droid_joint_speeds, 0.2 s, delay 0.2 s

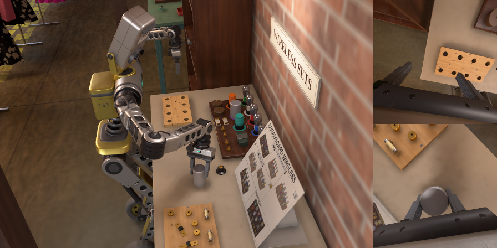R joints 98 73 -115 120 -101 94 -13, 321 -375 59, -17 -30 -94, -87 49 0, 54. L joints 108 93 -91 128 -80 104 -143, 290 370 192, 0 0 -100, 0 -100 0, 110. Torso joints 374. Base. Camera 241 -1636 1216, 3 82 -58, 99 -9 -7

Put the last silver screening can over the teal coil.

[0.13, -0.04, 0.13, 0.04, 0.14, 0.19, -0.06, 0.60, 0.00, 0.00, 0.00, 0.00, 0.00, 0.00, 0.00, 0.00, 0.000, 0.000, 0.000, 0.00]
